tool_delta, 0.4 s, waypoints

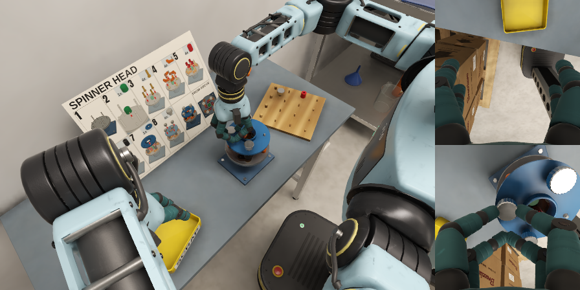R 13 577 428, 3 100 -8, 97 0 24, 17, tips 18 -17 129, 19 16 130, -19 3 125, -19 -6 126. L -127 423 110, 0 100 0, 57 0 82, 112, tips 19 66 131, 19 -66 131, -19 -66 131, -19 66 131. Base. Camera 739, -4 82 56, 100 5 0

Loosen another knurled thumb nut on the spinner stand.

R510492496508500588506t500497500i500503500m500503500r500497500 L500500500 B500500500
